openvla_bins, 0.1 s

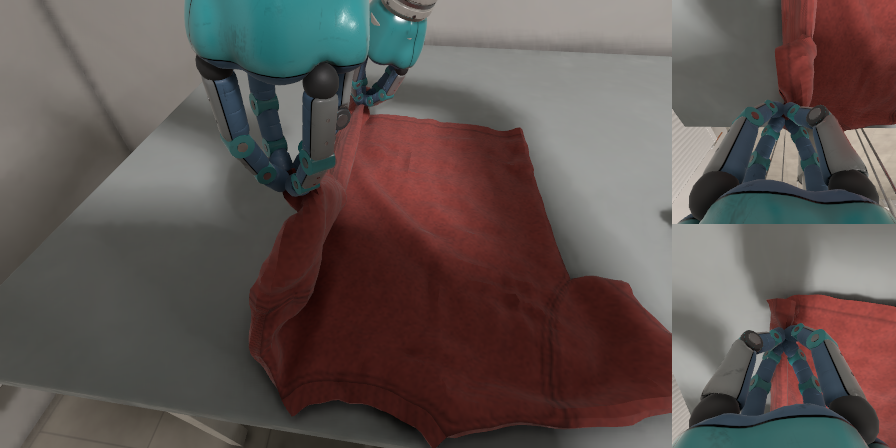R 41 -184 438, -26 41 87, 51 82 -24, 0, tips 0 -6 124, 9 0 124, 0 4 122, -5 0 124. L -32 -37 211, -8 66 75, 83 -37 41, 1, tips 0 8 124, 8 0 125, 0 -6 125, -9 0 124. Base. Head 0 48. Camera 258, 0 -67 -74

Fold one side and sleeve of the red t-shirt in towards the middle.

123 128 128 128 127 126 0 128 128 128 128 128 128 128 128 128 128 128 128 126 129 128 128 126 126 0 128 128 128 128 128 128 128 128 128 128 128 128 128 129 125 128 128
